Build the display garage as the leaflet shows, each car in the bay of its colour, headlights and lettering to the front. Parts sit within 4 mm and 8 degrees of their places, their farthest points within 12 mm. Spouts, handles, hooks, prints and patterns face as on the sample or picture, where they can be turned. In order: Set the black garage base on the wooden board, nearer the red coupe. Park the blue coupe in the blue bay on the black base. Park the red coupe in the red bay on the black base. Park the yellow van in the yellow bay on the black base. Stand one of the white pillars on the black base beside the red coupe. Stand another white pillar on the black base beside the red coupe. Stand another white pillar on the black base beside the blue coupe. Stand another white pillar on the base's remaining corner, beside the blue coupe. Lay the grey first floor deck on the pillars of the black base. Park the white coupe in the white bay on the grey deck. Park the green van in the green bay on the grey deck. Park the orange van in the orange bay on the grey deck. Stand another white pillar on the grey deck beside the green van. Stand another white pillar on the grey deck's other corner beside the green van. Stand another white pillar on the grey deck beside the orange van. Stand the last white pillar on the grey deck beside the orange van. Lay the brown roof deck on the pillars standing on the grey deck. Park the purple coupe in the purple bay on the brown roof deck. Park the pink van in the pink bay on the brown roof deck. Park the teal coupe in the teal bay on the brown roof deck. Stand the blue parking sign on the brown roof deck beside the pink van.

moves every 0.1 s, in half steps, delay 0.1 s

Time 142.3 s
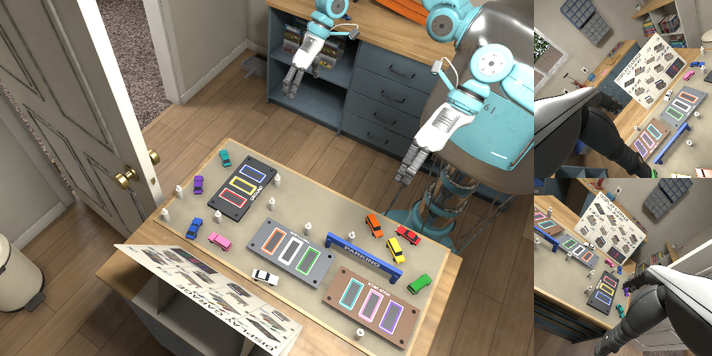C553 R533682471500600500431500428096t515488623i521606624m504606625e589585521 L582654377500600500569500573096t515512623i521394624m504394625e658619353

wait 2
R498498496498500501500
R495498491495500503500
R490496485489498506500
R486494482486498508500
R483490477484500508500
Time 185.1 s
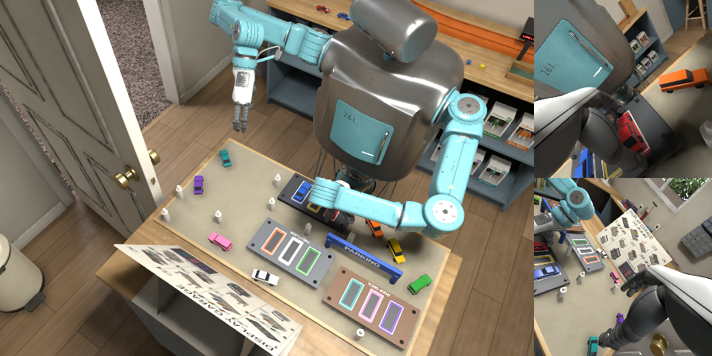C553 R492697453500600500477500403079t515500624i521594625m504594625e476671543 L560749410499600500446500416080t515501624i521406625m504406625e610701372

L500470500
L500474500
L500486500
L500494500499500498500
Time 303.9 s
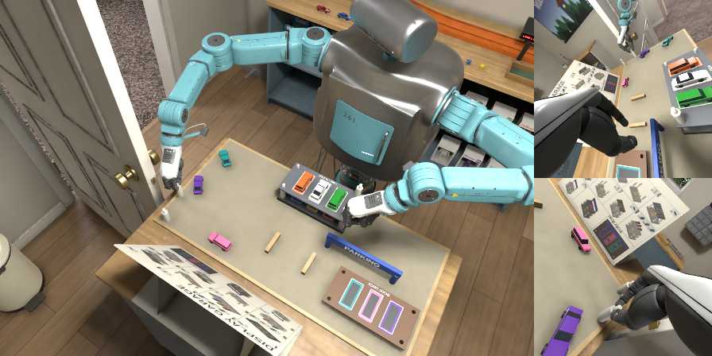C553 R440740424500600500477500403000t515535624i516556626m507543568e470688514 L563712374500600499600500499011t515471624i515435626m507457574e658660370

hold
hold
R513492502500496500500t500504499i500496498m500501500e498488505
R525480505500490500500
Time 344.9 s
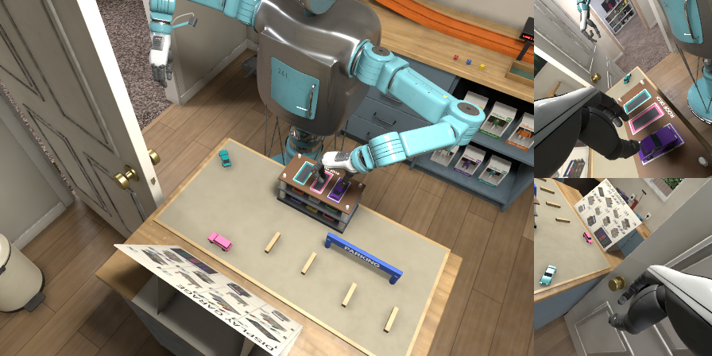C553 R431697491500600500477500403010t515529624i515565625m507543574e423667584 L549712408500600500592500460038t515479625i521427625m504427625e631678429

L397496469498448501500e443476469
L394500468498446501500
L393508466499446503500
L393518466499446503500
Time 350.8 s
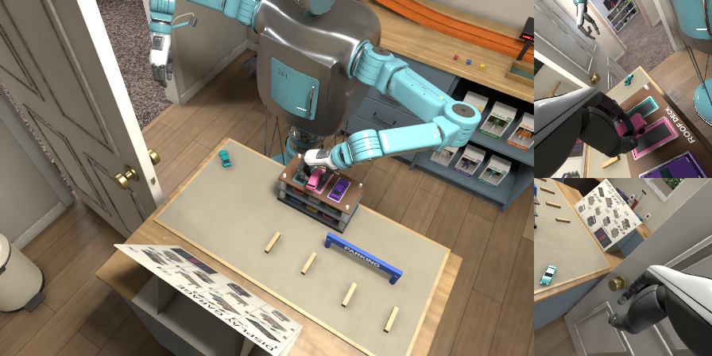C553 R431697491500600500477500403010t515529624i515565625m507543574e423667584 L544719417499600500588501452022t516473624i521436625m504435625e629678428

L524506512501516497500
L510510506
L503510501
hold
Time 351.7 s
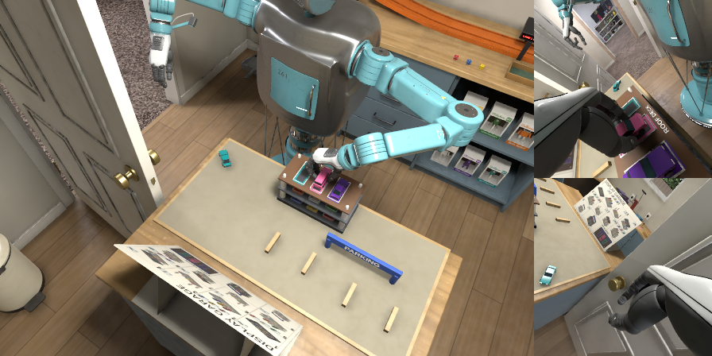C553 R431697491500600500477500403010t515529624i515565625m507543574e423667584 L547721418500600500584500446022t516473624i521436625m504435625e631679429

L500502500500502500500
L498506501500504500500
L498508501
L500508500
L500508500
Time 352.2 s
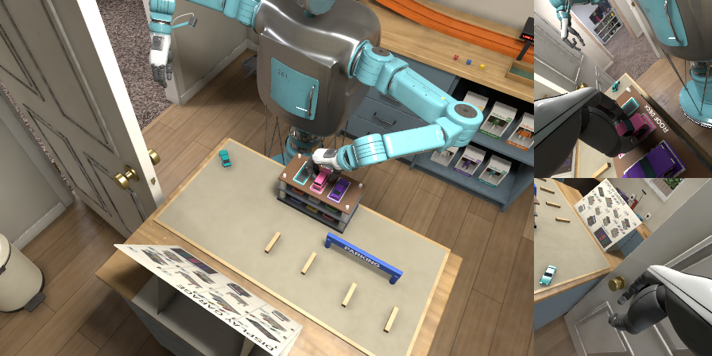C553 R431697491500600500477500403010t515529624i515565625m507543574e423667584 L547722418500600500583500445022t516473624i521436625m504435625e630679428

L500506500
L500506500
hold
L500502500
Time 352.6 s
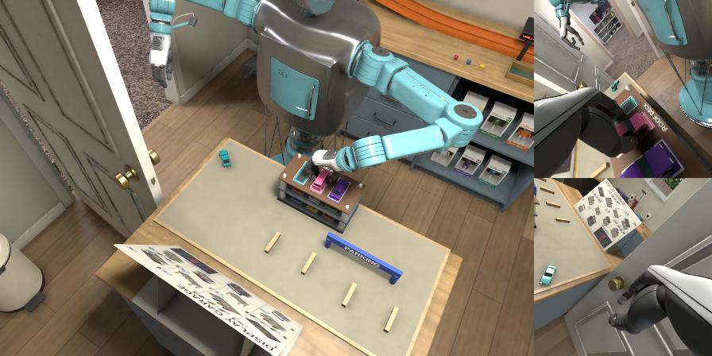C553 R431697491500600500477500403010t515529624i515565625m507543574e423667584 L547723418500600500584500445022t516473624i521436625m504435625e631679428

L500502500
hold
hold
Lt500496499i500503499m500502499
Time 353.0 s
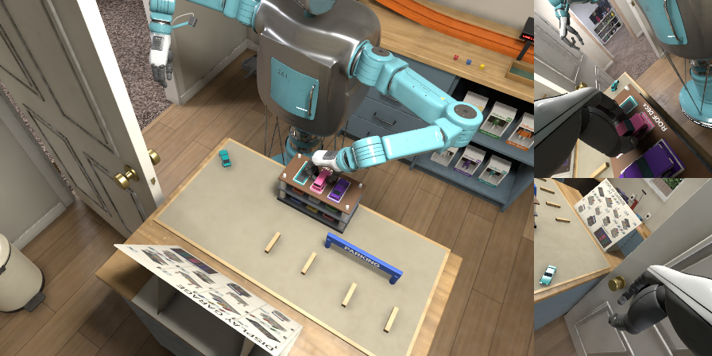C553 R431697491500600500477500403010t515529624i515565625m507543574e423667584 L547723418500600500584500445022t516473624i521436625m504436625e631679428

L500502500498500501500t500499500i500501500m500501500
Lt500501500i500499500m500499500
Lt500501500i500498500m500498500
Lt500502500i500497500m500497500
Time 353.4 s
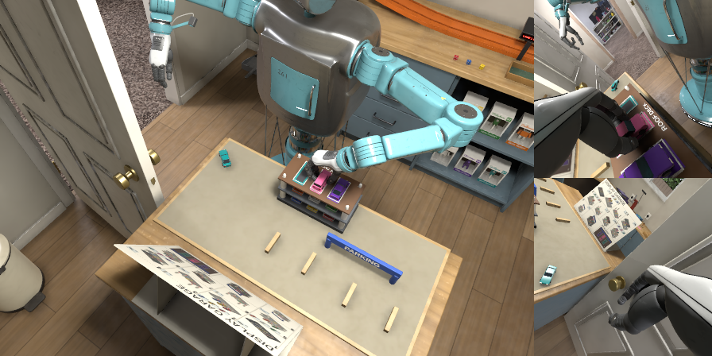C553 R431697491500600500477500403010t515529624i515565625m507543574e423667584 L547723418500600499583500445025t515475624i522435625m504435624e631679429

Lt500502500i500497500m500496501
Lt500503500i500496500m500494501
Lt500502500m500494501
Lt500501500i500498500m500495501
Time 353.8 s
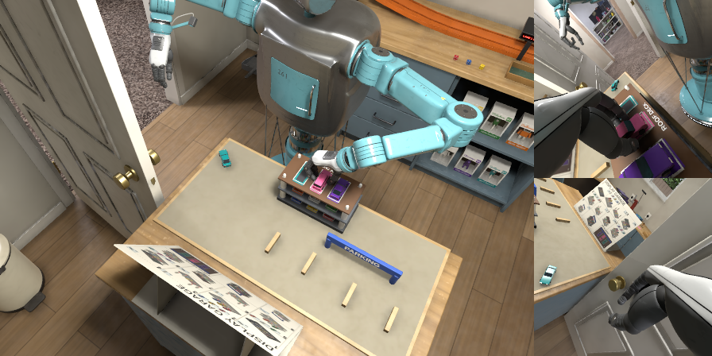C553 R431697491500600500477500403010t515529624i515565625m507543574e423667584 L547723418500600499584500445031t515477624i522431625m504431625e631679429

L500496500t500502500i500497500m500497500
L500488500
L500474500
L500462500
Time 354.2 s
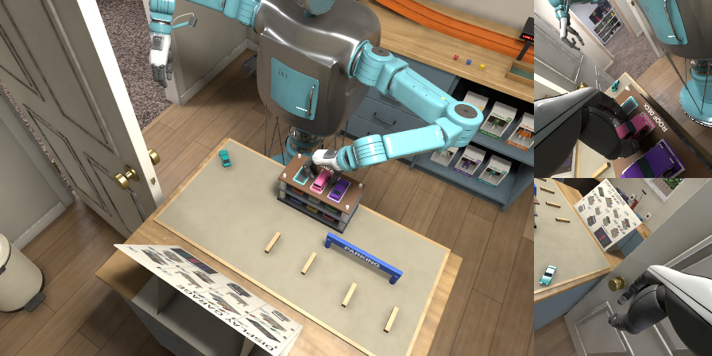C553 R431697491500600500477500403010t515529624i515565625m507543574e423667584 L547722418500600499584500445036t515479624i522428625m504427625e631679429

L493460504500498500500
L480468513500494500500
L459482524500488500500
L437494538500478500500
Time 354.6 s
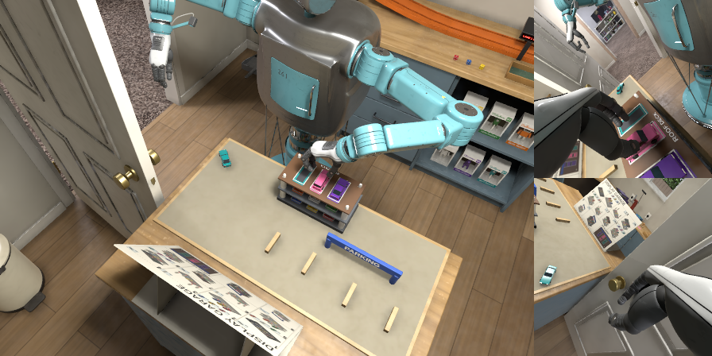C553 R431697491500600500477500403010t515529624i515565625m507543574e423667584 L543714421500600499586500449037t515479624i522428625m504427625e628677427

L419498548501472502500e464478479
L409500555501470502500
L404500558500468500500
L402504559500466500500
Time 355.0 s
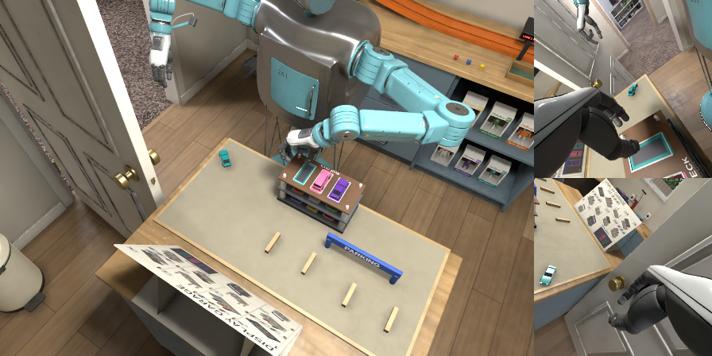C553 R431697491500600500477500403010t515529624i515565625m507543574e423667584 L527714430500600499594500465037t515479624i522428625m504427625e621673424

L402512559501466502500
L402526559501468502500
L401542557501468502500e385474484
Re499502498 L400558558501466502500e373486491
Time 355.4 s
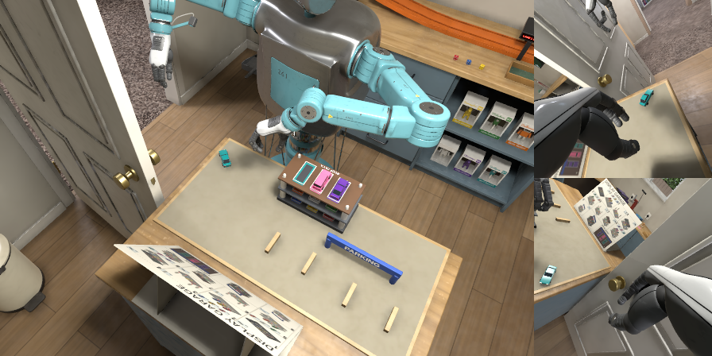C553 R431697491500600500477500403010t515529624i515565625m507543574e423667584 L507718443501600500599499489037t515479624i522428625m504427625e602668418

L402570559501466502500
L402576559499466503500
L405574555498468501500
L414566551498470501500
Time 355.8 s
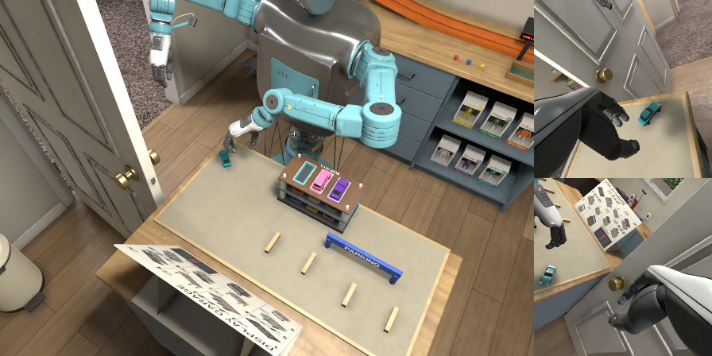C553 R431697491500600500477500403010t515529624i515565625m507543574e423667584 L486732455500600500599500513037t515479624i522428625m504427625e575668418

L430554540499476503500
L453538527499484503500e438524524
L474522514500490500500
L488508504500496500500
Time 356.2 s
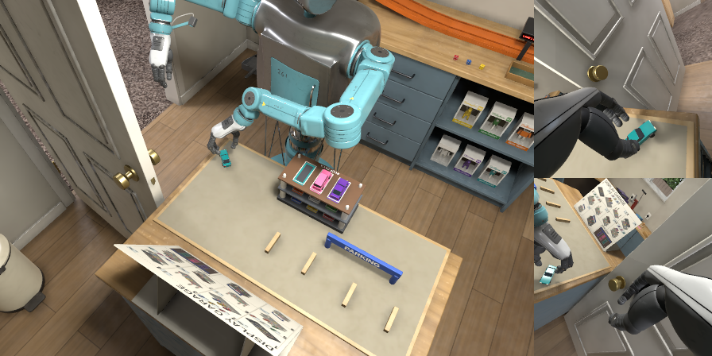C553 R431697491500600500477500403010t515529624i515565625m507543574e423667584 L474742463500600500596500527037t515479624i522428625m504427625e554676424

L498502501
hold
hold
hold
hold
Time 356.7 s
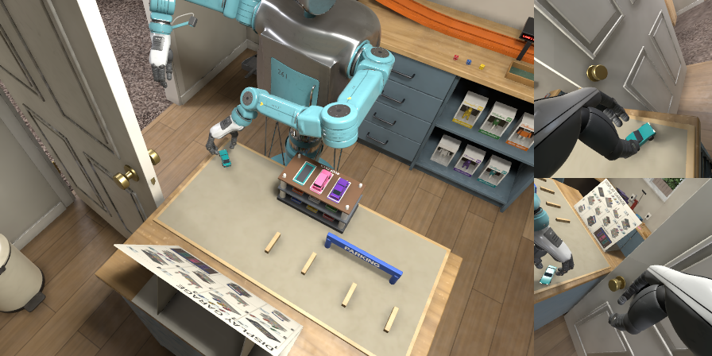C553 R431697491500600500477500403010t515529624i515565625m507543574e423667584 L473742463500600500596500528037t515479624i522428625m504427625e552676425

L500520496
L500540491
L499544494
L499538498
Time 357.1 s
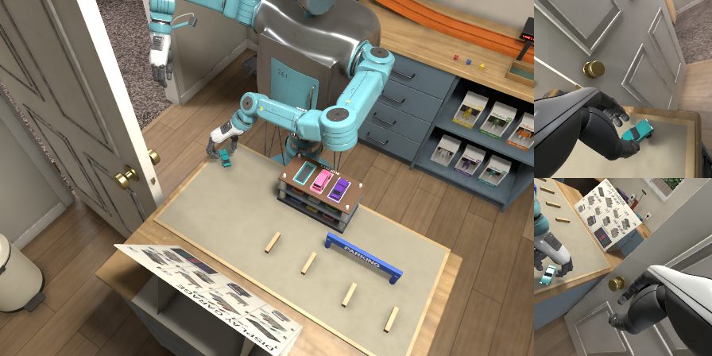C553 R431697491500600500477500403010t515529624i515565625m507543574e423667584 L473748462500600500596500528037t515479624i522428625m504427625e552679425

L500530500
L500520500
L500510500
hold
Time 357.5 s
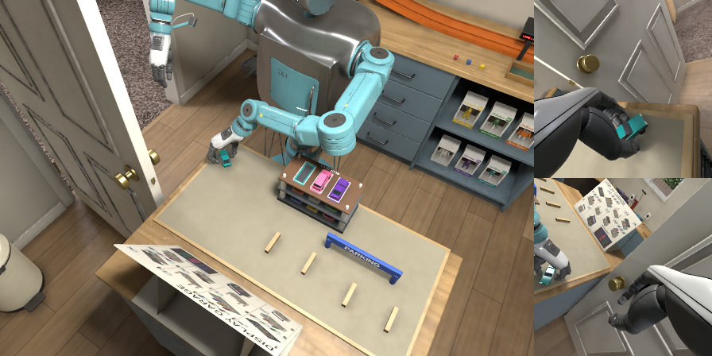C553 R431697491500600500477500403010t515529624i515565625m507543574e423667584 L473753462500600500596500528037t515479624i522428625m504427625e552684425

hold
Lt500497500i500503500m500502500
Lt500495500i500505500m500508500
Lt500495500m500510500
Lt500495500i500505500m500505500
Lt500496500i500505500m500504500
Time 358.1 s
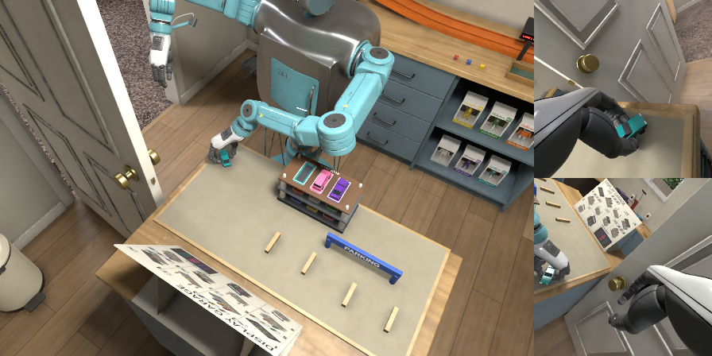C553 R431697491500600500477500403010t515529624i515565625m507543574e423667584 L473753462500600500596500528028t515475624i522432625m504434625e552684425

Lt499500500i499500500m500501500
Lt500497499i499501499m501502499
Lt500493498i499503499m501503499
hold
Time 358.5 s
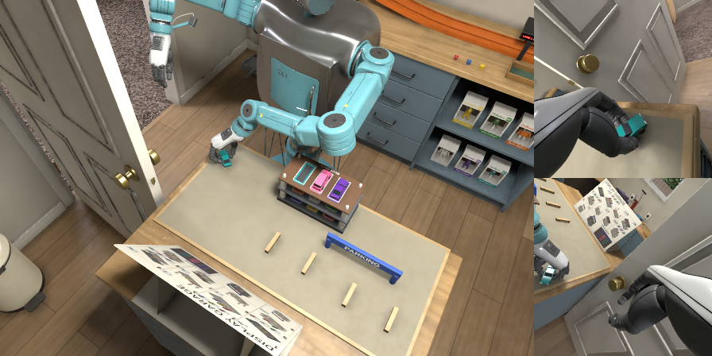C553 R431697491500600500477500403010t515529624i515565625m507543574e423667584 L473753462500600500596500528023t515473624i521435625m504435625e552684425

L500492500t500493498i500504499m500504499
L504482498
L514466492500506500500e517470493
L528452485500512500500t500493499e537456485
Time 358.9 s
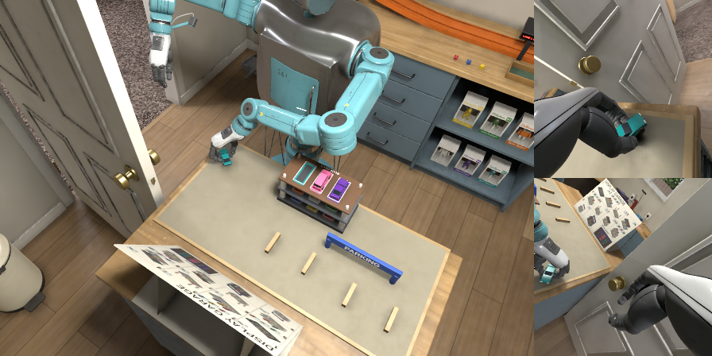C553 R431697491500600500477500403010t515529624i515565625m507543574e423667584 L473751462500600500596500528022t515473624i521435625m504436625e552683425

L548436472500520500500
L566428462500526500500
L581422452500530500500
L588422448500534500500
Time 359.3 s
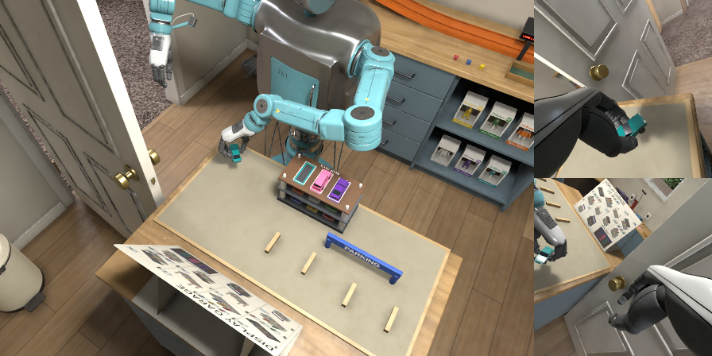C553 R431697491500600500477500403010t515529624i515565625m507543574e423667584 L484737455500600500599500513022t515473624i521435625m504436625e565673420

L592422448501536497500
L592426448501538497500
L590436447502538499500
L592448446500536500500
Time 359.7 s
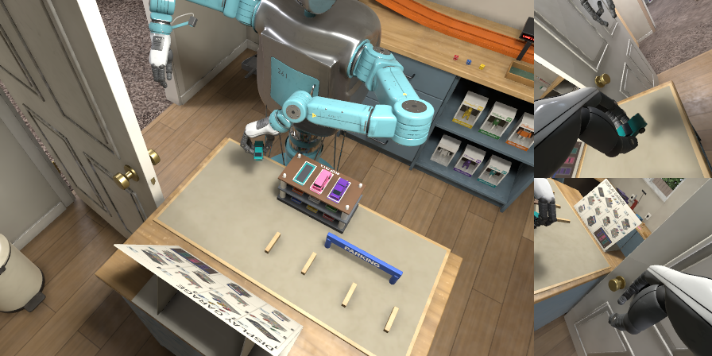C553 R431697491500600500477500403010t515529624i515565625m507543574e423667584 L503721444500600500599500487022t515473624i521435625m504436625e592666418

Re500502500 L593466445499536498500e595518517
L592484446501536497500e581522520
L586496449501536497500
L581504452502532499500
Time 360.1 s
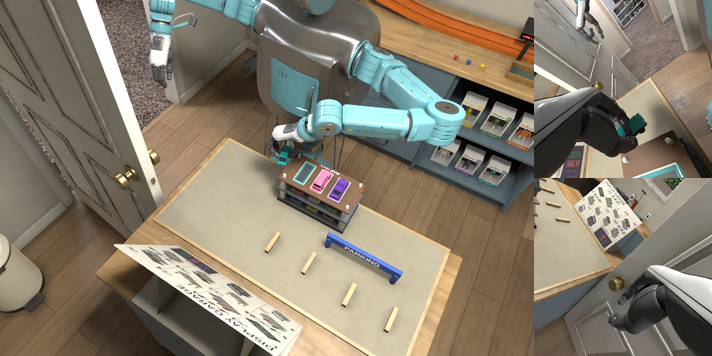C553 R431696491500600500477500403010t515529624i515565625m507543574e423667584 L524715432499600500591500459022t515473624i521435625m504436625e617671422

L566518462502526499500
L547528473499518498500
L526526484499510498500
L511518494
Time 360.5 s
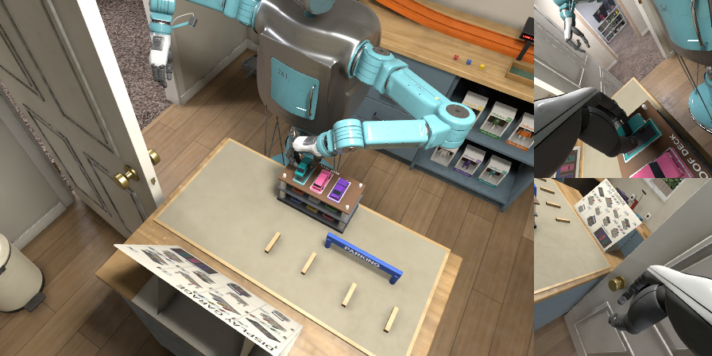C553 R431697491500600500477500403010t515529624i515565625m507543574e423667584 L534719426499600500585501447022t515473624i521435625m504436625e623675424

L504510498499502498500
hold
hold
hold
L498504501502502499500
